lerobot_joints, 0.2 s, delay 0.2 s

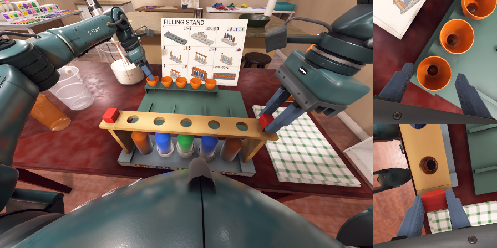R joints 125 56 -94 129 -55 87 -17, 301 -157 194, -2 18 -98, 100 1 -2, 31. L joints 96 29 -91 47 -71 82 -53, 644 221 105, 12 -33 -94, -94 -34 0, 64. Torso joints 370. Base. Head 5 50. Camera 106 7 394, 64 6 -76, 9 -100 0
{"right_j1.pos": 124.7, "right_j2.pos": 56.2, "right_j3.pos": -94.3, "right_j4.pos": 128.8, "right_j5.pos": -55.4, "right_j6.pos": 87.1, "right_j7.pos": -16.7, "right_grip.pos": 29, "left_j1.pos": 96.0, "left_j2.pos": 29.1, "left_j3.pos": -91.4, "left_j4.pos": 47.0, "left_j5.pos": -71.0, "left_j6.pos": 82.1, "left_j7.pos": -52.6, "left_grip.pos": 58, "t1.pos": 370.1, "forward.pos": 0.0, "left.pos": 0.0, "turn_left.pos": 0.0, "pan.pos": 5.0, "tilt.pos": 49.7}

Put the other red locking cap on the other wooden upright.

{"right_j1.pos": 125.9, "right_j2.pos": 54.5, "right_j3.pos": -96.4, "right_j4.pos": 130.0, "right_j5.pos": -57.4, "right_j6.pos": 86.5, "right_j7.pos": -15.0, "right_grip.pos": 20, "left_j1.pos": 96.0, "left_j2.pos": 29.1, "left_j3.pos": -91.4, "left_j4.pos": 47.0, "left_j5.pos": -71.0, "left_j6.pos": 82.0, "left_j7.pos": -52.6, "left_grip.pos": 58, "t1.pos": 370.3, "forward.pos": 0.0, "left.pos": 0.1, "turn_left.pos": 0.0, "pan.pos": 5.0, "tilt.pos": 49.7}
